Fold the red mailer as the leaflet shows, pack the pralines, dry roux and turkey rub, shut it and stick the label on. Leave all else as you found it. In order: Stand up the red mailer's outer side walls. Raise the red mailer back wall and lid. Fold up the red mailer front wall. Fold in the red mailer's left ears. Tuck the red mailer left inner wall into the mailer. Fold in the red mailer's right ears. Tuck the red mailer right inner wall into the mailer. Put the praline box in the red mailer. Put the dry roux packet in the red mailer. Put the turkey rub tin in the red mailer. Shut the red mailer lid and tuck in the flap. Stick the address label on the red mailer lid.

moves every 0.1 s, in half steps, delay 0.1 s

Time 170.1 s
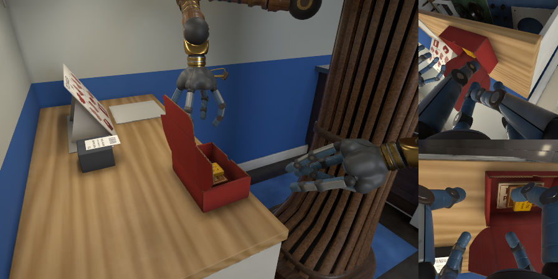C527 R490586459501599485474486404108t500436678i563501678m500563679r437500678e487483565 L562596386425557534552582476000t500471659i532495689m499463690r468497689e700501334

R463478596473494495500e555530644
R465482588475494496500e558534626
R480490555485496499500e536526569
R495498518
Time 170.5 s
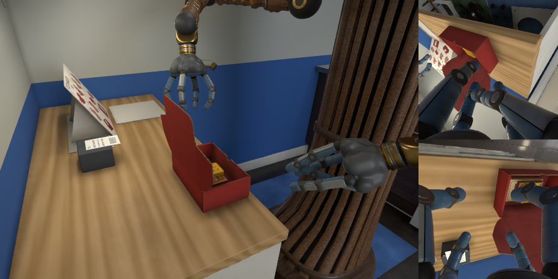C527 R482580478504594467478468408108t500436678i563501678m500563679r437500678e499487599 L562596386425557534552582476000t500471659i532495689m499463690r468497689e700501334

hold
hold
hold
hold
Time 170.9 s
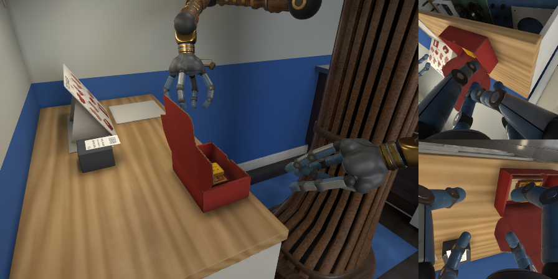C527 R482581478505594466478468408108t500436678i563501678m500563679r437500678e501488602 L561596386426557534552582476000t500471659i532495689m499463690r468497689e700501333

hold
R504502500
R504502500
hold
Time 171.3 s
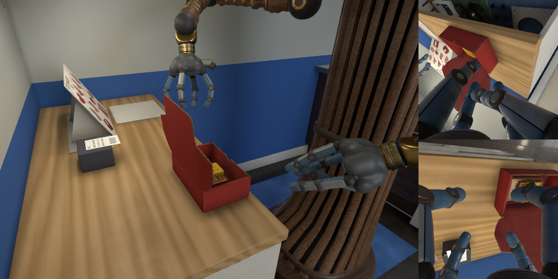C527 R482581478505594466478468408108t500436678i563501678m500563679r437500678e501487602 L562596386426557534552582476000t500471659i532495689m499463690r468497689e700501334

hold
Rt500505502i499500502m500499502r502501502
Rt500523505i491501506m500491506r509501506
Rt500550502i484503510m499484510r516502510
Rt500570489i475504508m499475508r525503508
Rt500566477i478504505m499478505r522503505
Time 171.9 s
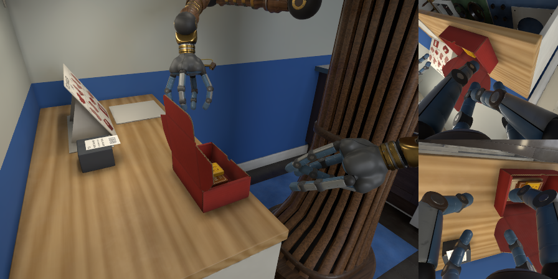C527 R482581478505594466478468408077t500461684i558502685m500558685r442501685e501488602 L562596386426557534552582476000t500471659i532495689m499463690r468497689e700501334

Rt500540481i485502501r515502501
Ri494501500m500494500r506501500
Rt500507494i493500499m500493499r507500499
Rt500505495
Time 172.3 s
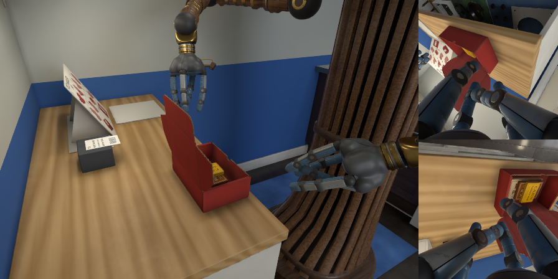C527 R482581478505594466478468408000t500525663i537505690m499537690r463504690e501488602 L562596386426557534552582476000t500471659i532495689m499463690r468497689e700501334

Rm500498500
Rt500501499m500497500 Le487508495
Le492514498
Le494518499
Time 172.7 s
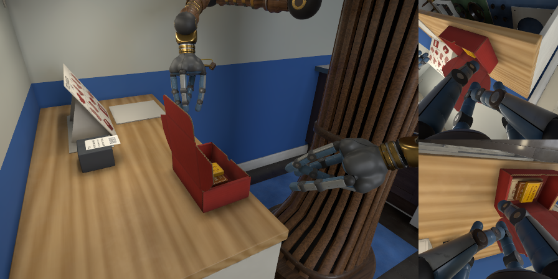C527 R482581478505594466478468408000t500527661i532505689m499536690r468504689e501487602 L562596386426557534552582476000t500471659i532495689m499463690r468497689e701502334

Rt500501499m500497499 Le496520500
Rm500496499 Le497522501
Rt500501499m500497499 Le503526504
Rm500496499 Le505536507
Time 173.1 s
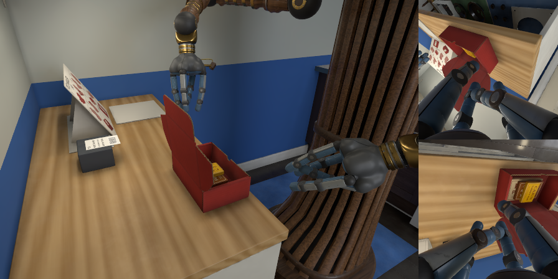C527 R482581478505594466478468408000t500526662i532505689m499535690r468504689e501487602 L562596386426557534552582476000t500471659i532495689m499463690r468497689e704506336

Rt500502499 Le506540510
Le512550515
R497496496497500496500 L489494499502500496500e491542504
R484486483494502490500t500503497 L456476493507500486500e431502464
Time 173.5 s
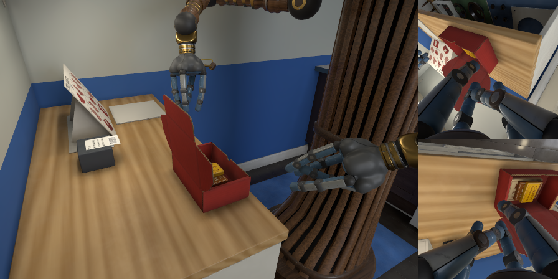C527 R482581478505594466478468408000t500526662i532505689m499535690r468504689e501488602 L562596386425557534552582476000t500471659i532495689m499463690r468497689e710515341

R472480472491504484500t500502498 L428460487514502478500e383466434
R466480466490506481500t500503497 L415456485516502474500
R468480467489506483500 L416454488516502474500
R471478469489506483500t500502498m500497499 L418452488516502474500
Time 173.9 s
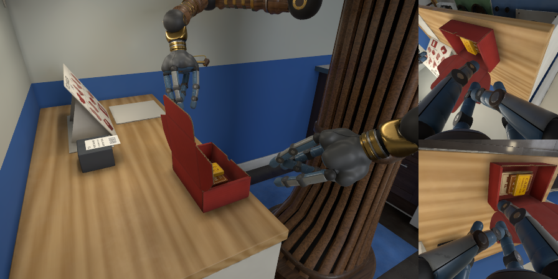C527 R477577472514591461472465410000t500527661i532505689m499535690r468504689e499493599 L548589383435564540563575482000t500471659i532495689m499463690r468497689e692511331

R473476470489504483500e480532465 L419452487515502476500e375478468
R470476471491504484500m500498499 L418454484514500478500e374482477
R468478472491506484500t500501499 L415454480514500478500e375488484
R467478469490506485500 L415454478514502478500e376496491
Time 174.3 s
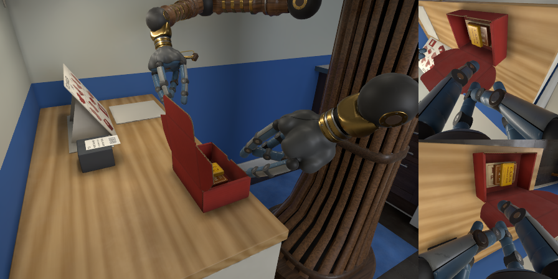C527 R470571465524585453464463414000t500527661i532505689m499535690r468504689e497498594 L530578380449570549577563490000t500471659i532495689m499463690r468497689e667504324

R466478471491504486500 L415454478513502480500e372494498
R467478469490504485500 L415456480513500480500e368490505
R470480471490506485500 L420460485514500478500e374494512
R482486475491506484500m500498500 L436470498514502478500e380500518
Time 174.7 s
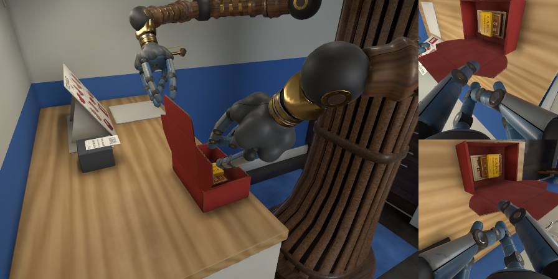C527 R463566457532578447457462418000t500527661i532505689m499535689r468504689e494504587 L511568375462572557586550495000t500471659i532495689m499463690r468497689e643501323

R495496475491504486500 L455486512510500481500e404502519
R510514472496504491500 L473508526506498489500e428510516
R524530467499504497500 L483530536502496496500e452528513
R534550461501504498500 L488552544501496498500e461548513
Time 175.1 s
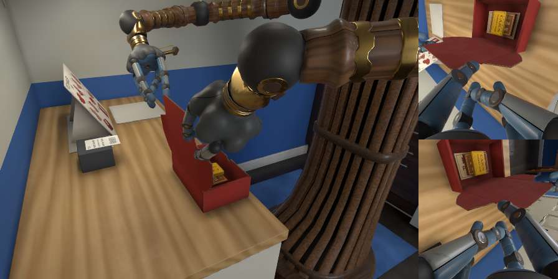C527 R460565451538572442450463422000t500527661i532505689m499535690r468504689e492508582 L500565377472572564593537498000t500471659i532495689m499463690r468496689e626500326

R529550466 L490552540
R517530482500502500500 L495532522500498500500
hold
hold
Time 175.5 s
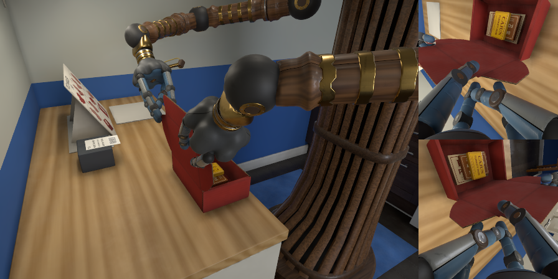C527 R466574444538572441448464423000t500527661i532505689m499535690r468504689e491513579 L497574385472572564593536500000t500471659i532495689m499463690r468496689e622506327

hold
hold
R502502501507512490500 L502502501505488491500
R504502502512522481500 L504502502508478480500
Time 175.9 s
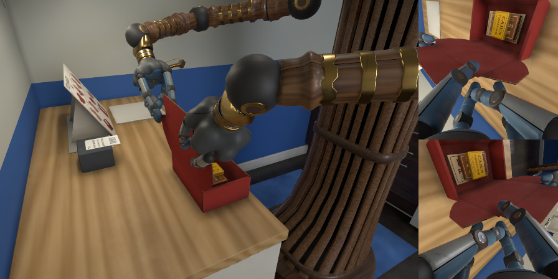C527 R466574444537572441448464423000t500527661i532505689m499535690r468504689e491513579 L497574385472572564593536501000t500471659i532495689m499463690r468496689e622506327

R505502503513526480500e491488479 L506502501509474478500
R505502503513526480500 L506502501509474478500
R507502504513526480500 L506504501510474476500e481490506
R507504504511526479500r501500500 L507506504511474479500
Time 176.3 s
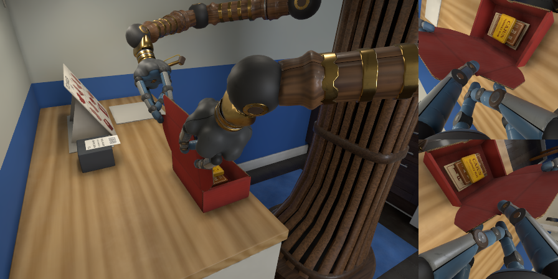C527 R466574445537572441430480431000t500527661i532505689m499535690r468504689e491510579 L498574385472572563596520520000t500471659i532495689m499463690r468496689e622503327

R509506505511526479500 L509504505511474479500i500499500
R512508507512528477500r500498500 L511506506511474479500e489492503
R514506507511528479500 L512506507513472480500e485492503
R515508506509526478500i499502500r498494501 L514508507513472480500i499497500
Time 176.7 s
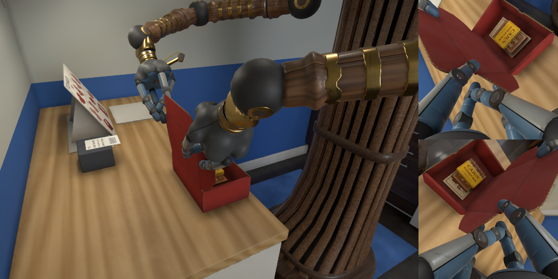C527 R467575445537571440416499446000t500527661i533504690m499535690r470508689e491507581 L499575386471571564592502540000t500471659i533497690m499463690r468495689e622499327

R519510503508526477500i498503500r498493501e495500488 L512508511515474481500r499503500
R519510499508526477500i497504500 L510510515516474483500i497495499r498505501
R520512492502520483500r495491502 L506512519513480489500i498494499r497506501
R520512488497512489500i500505500r494491502 L501512523511488497500i498494499r497507501
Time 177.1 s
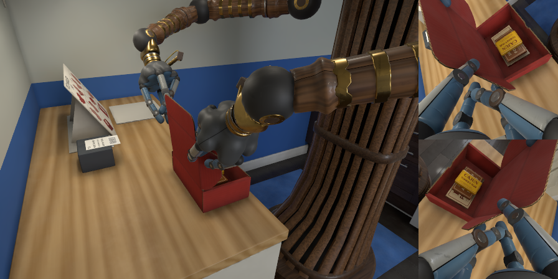C527 R470576446536569437408517465000t500527661i533503690m499535690r472508688e492505583 L501576387467569565580484557000t500471659i533498690m499463690r470492689e625498326

R520510483495506493500i500504500r495491501 L497512528509494500500i500494500r497508501
R519508481492502498500i500503499r496492501 L495512527505498503500r498507501
R522510489489502508500r497494501 L503510524498500512500i502497500r498506501
R530510500488500519500i504501500 L515508524492500523500e513514498
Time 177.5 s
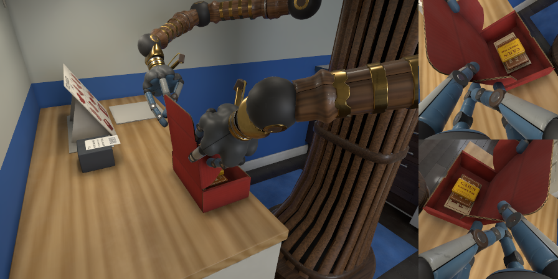C527 R473578443536565433407520470000t500527661i530507690m499535690r467501690e493509584 L500578392464565567577480561000t500471659i530494689m499463690r468497690e626501326

R538508509484500526500i502500500r500499500e515512528 L529508527488500527500i503499500r498503500e528508494
R544508514483500527500i501499500r503500499 L537510529485500528500r496502501e532506494
R541510517483500527500i500498500r503501499 L536510526485500528500r497501500e531510496
R537514515486500527500m500497500r501501499 L534514522488500527500i501500501r499501500e527506496
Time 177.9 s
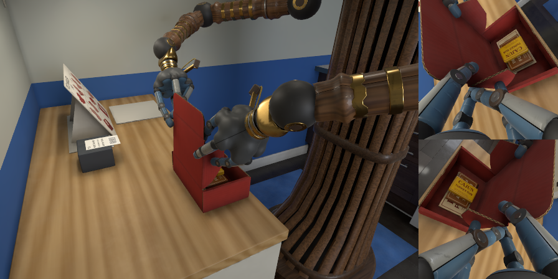C527 R480580444525563426405501469000t500527661i532507689m499536690r465500691e497509593 L505580396452563561578499562000t500471659i531493689m499463690r466499690e635500324

R535516514486498527500r500501500 L533516519488502527500i500502501r499500500e522508498
R534518513485498528500m500494499r501502499 L530520520485502528500m500503499r503500499e512506499
R531520514483500527500m500492498r502502499 L528520519485500528500m500504499r503500499
R531522514484500526500r503502499 L530522520486500527500r503500499
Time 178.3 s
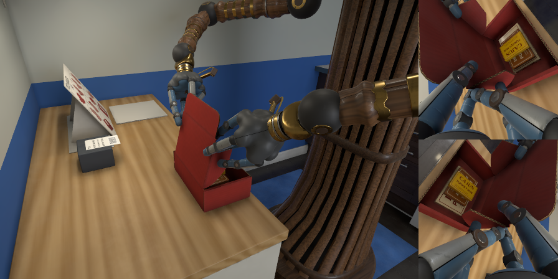C527 R486582448512558420407479470000t500527661i532505689m499537691r465501690e502508602 L511583400440558555576522561000t500471659i533494690m499462691r465498690e641497323

R528522510487500525500m499491498r502503500 L526522518487502525500r503499499
R528522508488500523500m499490498r503503499e509524509 L524522519488502523500t500499499m499505500
R528524508488498523500m499489498r503503499e531578523 L522524518488500523500t500498499m499506499r504499499
R528528510487500525500m499488497r503503499e556620536 L522526518487500525500m499510498r504499499e468514506
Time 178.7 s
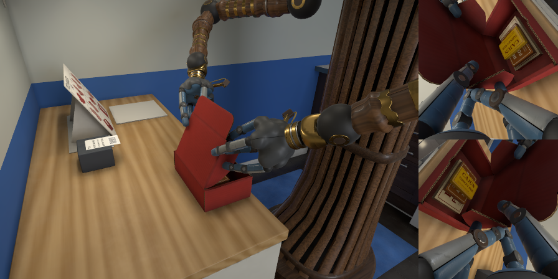C527 R491587450502551414413459473000t500527661i532505689m500537691r467502690e505509607 L516587402429551549570542557000t500471659i532494690m500461691r467498689e635484325

R528530510486500527500m498489497r504503499e562616528 L523528517486500527500t500498499m499509498r505499499e502558496
R528532508485500528500m497487497r502503500e557596516 L524530515488500527500t500500499m500511498e521582491
R524534506486500527500m498486497r505504499e551578511 L521534516488502527500m499512497e534600491
R521538507486500527500m498486496 L519538515485502528500r504498499e548614494
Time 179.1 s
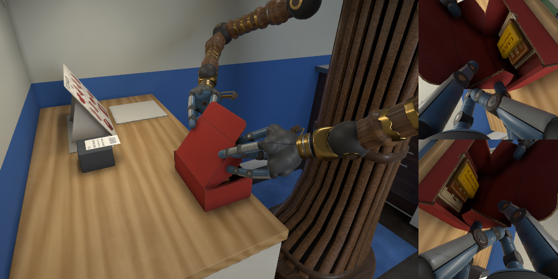C527 R496592453493541409423439479000t500527661i532505689m500536691r467502690e522535616 L521592405420541544560560552000t500471659i532494690m499462691r467497689e633490324

R520542506486500527500t500501499m498488497 L517538511485500528500t500502501e556620500
R518542505486500527500t500500499m497489496 L514540512488500527500t500504503m499514496e561626509
R514534503488500523500m497487496 L512534511490502524500t500504503e555610516
R509522500491500518500t500504496 L507520508491502518500t500497498m499513496e540576514
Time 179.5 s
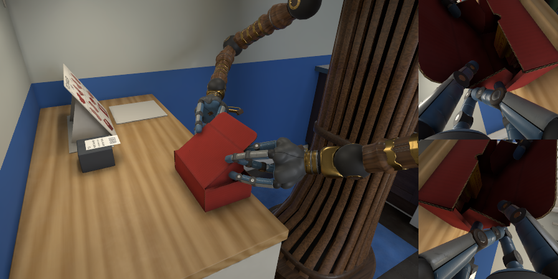C527 R499599455486529405437424486000t500526662i532505689m500534690r467503690e535549619 L524600407413529540546577545000t500473660i532494690m500465690r468498689e646514324

R503512504494498511500t500503497i499500500m497487496 L505510503494500511500t500498498m499513496r504497500e526548511
R498506508i500500501 L506504497t500497497e521526507
R492502519r505503499 L510502485t500499498m499513496r504496499e531516505
R488500532i499501500m498487496r505503499 L519500472m499514496r501496500e545512505
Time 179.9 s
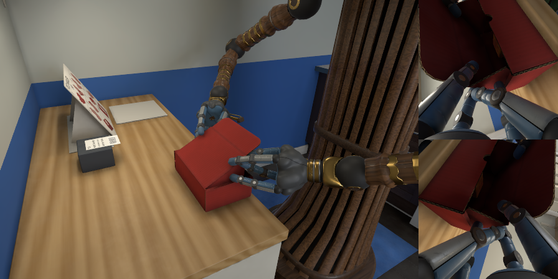C527 R500602455484523404444418490000t500526661i533505690m499532689r467504690e537551619 L525602407411523539539582541000t500472659i532494690m500467689r468498690e656526327

R495494547t500502498i495501498m498487495r501500500 L536492469i502500500m498512497r501498500e564506507
R515482558i500501499m499494497r498498501 L558482481i500500499r498501500e565488505
R524480549i502500500m500499499r497497501 L554480492t500500499m500501500r497502500e541474499
R515490524t500501498i503500501m500503500 L528490499t500499498m500498500
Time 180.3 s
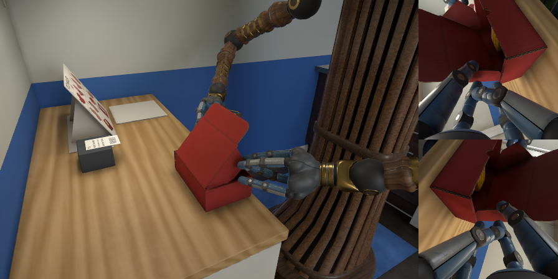C527 R499600465484523404444418489000t500526661i529505689m499530688r470505689e536540625 L533600401411523539539582541000t500473660i532494690m499469689r470494690e671526329

Rm500503500 Lt500500499m500497500r494501501
Rm500503500r499500500 Lt500499499r494501501
hold
R504500502t500496504m500499500 L504500502t500499499m500499500
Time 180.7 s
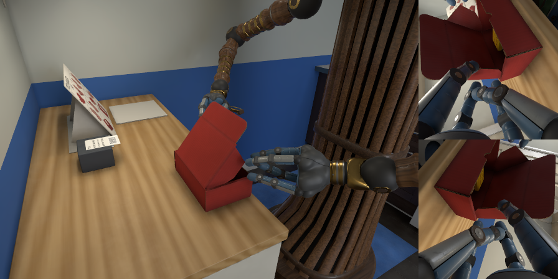C527 R501599468484523404444418490000t500527659i533505690m499534688r469503690e537538627 L536599401411523539539582541000t500474659i532495689m499465689r474496689e673524329

Rt500497504 Lt500499500
Rm500498501 L504500502t500504505m500501500r493500501
Rm500497500 L504500502t500499500m500503500
Rt500503498m500496500 Lt500501502
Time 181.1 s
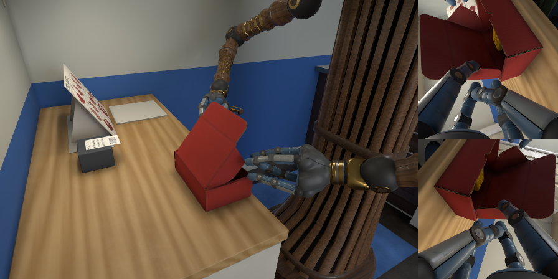C527 R501598468484523404444418490000t500524663i532505690m499533688r468503690e537538627 L536599401411523539539582541000t500474660i532495689m499465689r475497688e673524329

Rm500498500 Lt500499500m500502500
Rt500504497m500498500 Lt500498498m500501500
R502498501t500504497m500499500 Lt500498498
R501486503498492490500t500504497 L499500497498502499500t500498498
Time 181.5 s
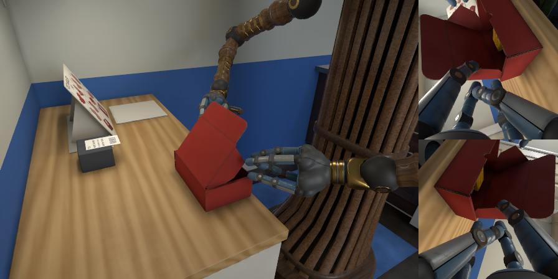C527 R501598468484523404444418490000t500526662i532505690m499533689r468503690e537538627 L536599401411523539539582541000t500474661i532495689m499466690r475497688e674524329

R499470502499484481500t500502498e391386463 L497498494499504497500
R496464500500480479500t500503497e384370446 L495500493500504496500t500497499m500502500
R498464499499480477500t500502498m500498500e397374439 L494500494500504496500
R498456499498478474500e406378426 L496498495500506496500t500498499
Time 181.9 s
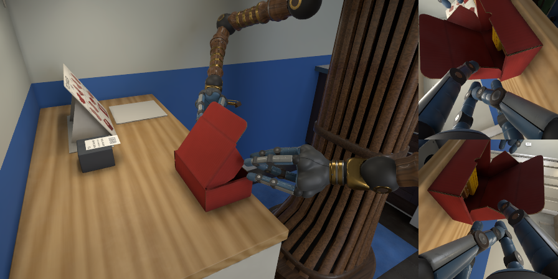C527 R501593468496524403436425484000t500526662i532505690m499534689r468503690e521519623 L535599400412525541542582540000t500473661i532495689m499465690r475497688e671521327

R496444498496472469500m500498500e411372412 L495496493500506496500t500497497m500504499
R495434497496468464500m500498500e419376401 L491496491500508496500t500498498
R497438494498466465500m500498499e434410402 L489498490501508494500t500498498
R499454488497468467500e452462423 L488498489499510493500t500498498
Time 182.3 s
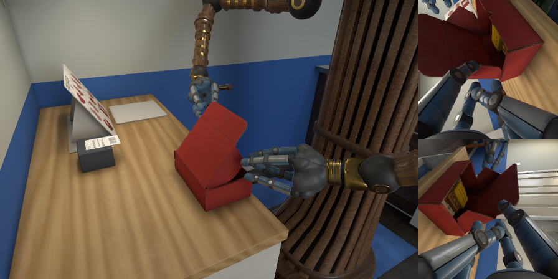C527 R500581468520520404424441472000t500526662i532505690m499535690r468503690e505491607 L533598398415527546546580538000t500472661i532495689m499464690r475497688e663512325

R512474473498478474500e467514447 L486494488499510493500m500503499
R529490450498490487500e481548472 L484494487500510491500e425438497
R532500447495496504500t500503498m500498500e488554485 L486496488500510491500t500499498m500502500e428446498
R523502469491496522500e493542492 L486496488500510491500e428444503
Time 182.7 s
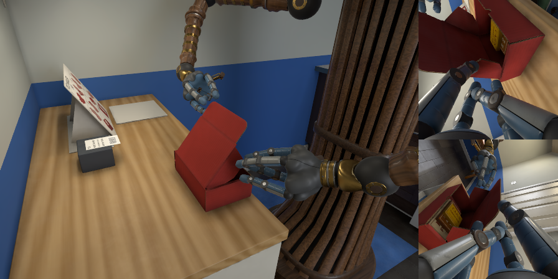C527 R503573461539514409420455459000t500527662i532505690m499534689r468504690e499490597 L530597395421532552554577534000t500472661i532495689m499465690r475497688e651500323

R514506491484496535500t500503497e501536503 L486494488500510491500t500500499m500501500e421446508
R510508503480494546500t500501499m500498500e508538511 L484494487499510493500m500504499e422444511
R511510506479494552500t500503497e509540514 L484494487499512493500t500498499e423448514
R511514506478494554500e511544513 L485496485500512491500e428456516
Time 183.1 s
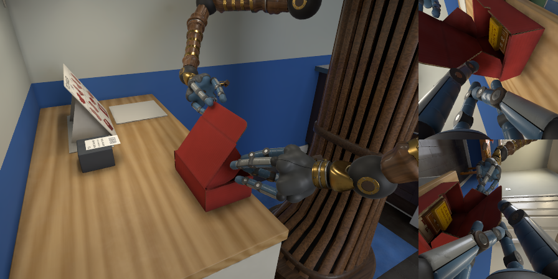C527 R507574457539514409436433462000t500527661i532505690m499535690r468504690e500498600 L527596393427537558561573530000t500474661i532495689m499464690r475497688e638488324

R510518507477492551500m501495499e512550511 L485496485500510491500t500498498e432460518
R510524507477492551500m501494499 L484494487500510491500t500499499e431464520
R508526506479492552500m501493499 L484494487500510491500t500496496e434466522
R506526506479492552500m502491498 L484496487500510491500t500495495e440478520
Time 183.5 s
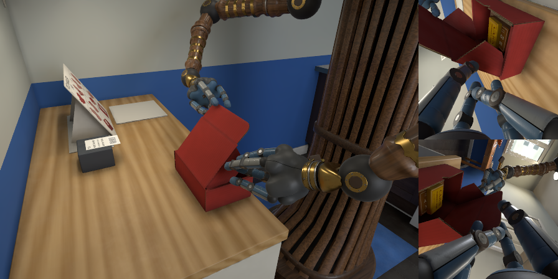C527 R508578458539513409470408474000t500528661i532505690m498537691r468502690e505508606 L523594389435542564568569525000t500473661i532495689m499465690r475497688e627479327

R504524505478492554500 L484496487499510493500t500496496e444480520
R503522504478492554500m503488497r497505500 L483498489499510493500t500496496m500502499e450492517
R499522502478492554500m504487497 L482498491500510491500t500497497e453500516
R497520501478492554500m505485497r493507501 L482500491503510490500m500501500e454508514
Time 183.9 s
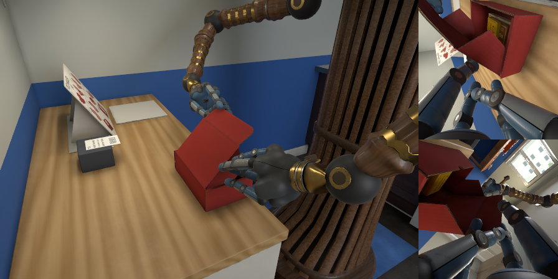C527 R509583459539513409510401490000t500529660i532505690m496540691r473497688e509519609 L519593387443545568574564519000t500472660i532495689m499464690r475497688e618474330

R496524500478492554500m506484496r493508502 L480502492503508490500m500501500e454514514
R492526498478492554500m507483496r494509502 L477502492503508490500e454518514
R493522496482494547500m507481495r493510502 L474502493505508491500m500501500e451524515
R495514497485496537500m507481495r490515502 L473504495505508491500m500501500e451528515
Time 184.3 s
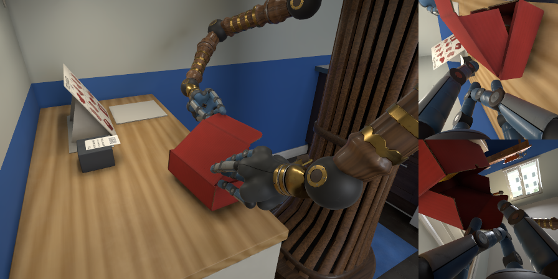C527 R507588459539513409548413508000t500529659i532505690m496539691r473495688e514530610 L514594385451548573580558515000t500472659i532495689m499463690r475497688e612475332

R501506498493498517500m508480495r488517502 L474504498506508489500e457532513
R506498501506502489500m508480495r488518502 L471504498506506489500e457538513
R510490503515506467500m508478494r488515502 L471504498505506491500m500503500e459538514
R513482505522508450500m507477493r489516502 L472506501505508491500e459546514
